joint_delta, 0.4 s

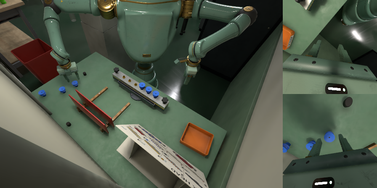R joints 63 96 -90 111 100 -69 16, 287 -513 920, 0 0 -100, -34 94 0, 56. L joints 110 49 -116 119 -113 86 -57, 399 217 1032, 0 0 -100, -99 17 0, 56. Torso joints 398. Base. Camera 954 -85 1657, -58 4 -81, 4 100 2

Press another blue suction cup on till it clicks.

R486467489469478525500500 B500500500
